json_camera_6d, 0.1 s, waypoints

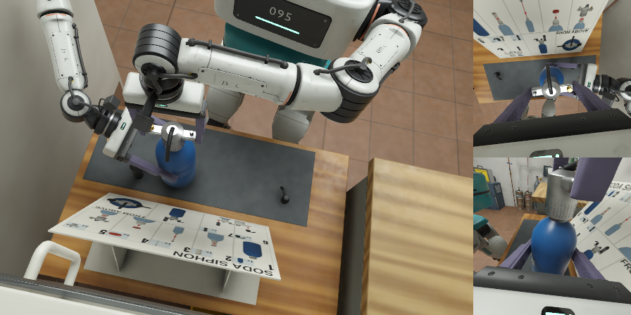R -137 2 881, 84 44 31, -31 87 -39, 92. L -136 -52 753, -9 38 92, -99 -15 -4, 106. Base. Camera 931, 10 -38 -92
{"right": {"position": [-0.137, 0.002, 0.881], "rotation": [0.443, -0.227, -0.867, -0.313, 0.867, -0.387], "gripper": 0.092}, "left": {"position": [-0.136, -0.052, 0.753], "rotation": [-0.123, 0.915, -0.385, -0.988, -0.149, -0.039], "gripper": 0.106}, "base": [0.000, 0.000, 0.000]}

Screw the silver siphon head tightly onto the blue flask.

{"right": {"position": [-0.138, 0.001, 0.881], "rotation": [0.444, -0.233, -0.865, -0.290, 0.876, -0.385], "gripper": 0.087}, "left": {"position": [-0.136, -0.052, 0.754], "rotation": [-0.146, 0.912, -0.383, -0.985, -0.170, -0.029], "gripper": 0.126}, "base": [0.000, 0.000, -0.001]}
